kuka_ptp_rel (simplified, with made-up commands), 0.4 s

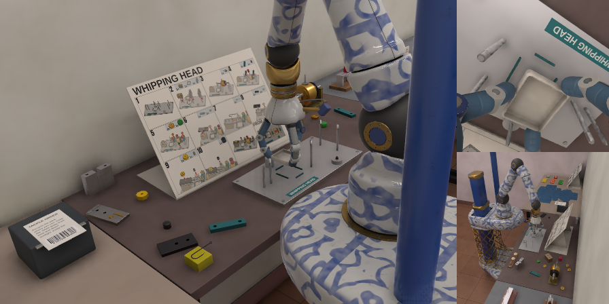R joints 0 21 -23 128 16 33 -125, 389 -119 60, 0 1 -100, -1 100 1, 55, tips 0 -28 146, 34 20 146, -34 19 146. Torso joints 501. Base. Camera -268 647 581, 67 -59 -45, -69 -71 -9

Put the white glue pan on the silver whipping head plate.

PTP_REL {A1 0.72, A2 2.20, A3 0.88, A4 0.04, A5 1.07, A6 -1.88, A7 -0.27}
GRIP(39.9)
